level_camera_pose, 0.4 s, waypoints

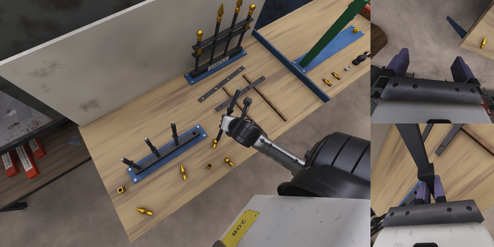R 177 684 290, -15 76 63, 97 24 -6, 12. L -428 578 -280, 0 100 0, 71 0 71, 94. Base. Head -45 69. Camera 851, 0 93 37, 100 0 0
R544671323485576563597524494012 L393644180500600500571500571094 B500500500 E500500

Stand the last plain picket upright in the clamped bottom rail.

R522666320468553578595513530000 L393645180500600500571500571094 E501500
